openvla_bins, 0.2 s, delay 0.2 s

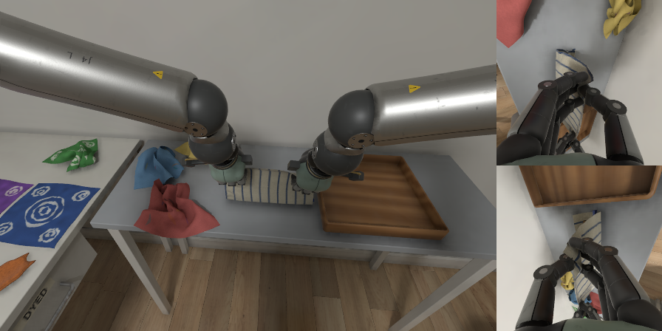R 140 33 613, -1 24 97, -12 96 -24, 0, tips 0 -7 146, 23 -6 144, 0 8 149, -23 -4 144. L -33 16 621, 11 24 96, 4 -97 24, 0, tips 0 8 145, 23 4 144, 0 -7 149, -23 4 144. Base. Camera 550, 0 -76 -65

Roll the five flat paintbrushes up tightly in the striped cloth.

128 128 128 128 128 128 1 128 128 128 128 128 128 128 128 128 128 128 128 128 128 128 128 128 128 0 128 128 128 128 128 128 128 128 128 128 128 128 128 128 128
